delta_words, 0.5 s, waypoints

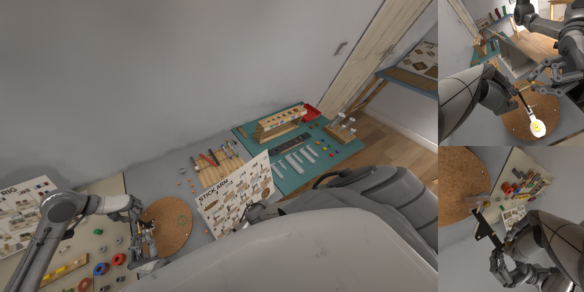R -296 642 77, -47 -1 88, -80 42 -43, 6, tips 17 38 133, 27 61 136, 7 61 135, -11 46 60. L -341 637 132, 10 98 -19, -88 0 -48, 10, tips 16 -37 134, 25 -63 135, 7 -64 135, -11 -65 131. Base. Head -24 52. Camera 851, 0 79 61, 100 0 0

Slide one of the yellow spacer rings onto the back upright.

R left 2 up 2 close 6t497513496i497493497m499493496r500499501 L right 0 open 1t500500500i500500500m500500500r500500500 B500500500
